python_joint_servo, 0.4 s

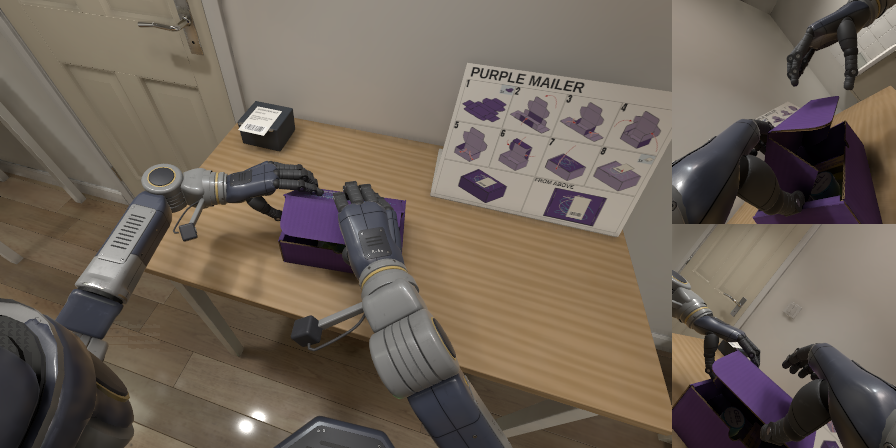R joints 1 5 -54 125 -34 -57 30, 417 66 974, 62 27 -74, 67 30 67, 80, tips 15 -1 125, 21 95 126, 4 95 125, -13 95 122, -28 95 107. L joints 67 43 -69 77 120 -72 -82, 506 176 899, 23 -67 -71, -26 66 -71, 73, tips 15 -9 124, 21 -102 123, 4 -92 125, -12 -93 121, -28 -94 107. Torso joints 530. Base. Head 12 52. Camera 106 16 1385, 60 13 -79, 21 -98 0
right.servo_j([0.020, 0.090, -0.951, 2.182, -0.589, -1.000, 0.525])
right.gripper.move(0.080)
right.move_thumb(0.015, -0.001, 0.125)
right.move_index(0.021, 0.095, 0.126)
right.move_middle(0.004, 0.095, 0.125)
right.move_ring(-0.013, 0.095, 0.122)
right.move_little(-0.028, 0.095, 0.107)
left.servo_j([1.164, 0.755, -1.202, 1.343, 2.096, -1.249, -1.424])
left.gripper.move(0.073)
left.move_thumb(0.015, -0.009, 0.124)
left.move_index(0.021, -0.102, 0.123)
left.move_middle(0.004, -0.092, 0.125)
left.move_ring(-0.012, -0.093, 0.121)
left.move_little(-0.028, -0.094, 0.107)
torso.move(0.530)
base.move(0.000, 0.000, 0.000)
head.move(0.210, 0.906)

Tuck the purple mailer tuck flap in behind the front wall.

right.servo_j([0.006, 0.106, -0.957, 2.172, -0.599, -1.014, 0.545])
right.gripper.move(0.081)
right.move_index(0.021, 0.095, 0.125)
right.move_ring(-0.013, 0.095, 0.121)
left.servo_j([1.163, 0.754, -1.203, 1.333, 2.093, -1.254, -1.431])
left.gripper.move(0.091)
left.move_thumb(0.015, 0.014, 0.121)
left.move_index(0.021, -0.093, 0.125)
left.move_middle(0.004, -0.093, 0.125)
left.move_ring(-0.012, -0.092, 0.122)
left.move_little(-0.027, -0.093, 0.107)
base.move(0.000, 0.000, 0.001)
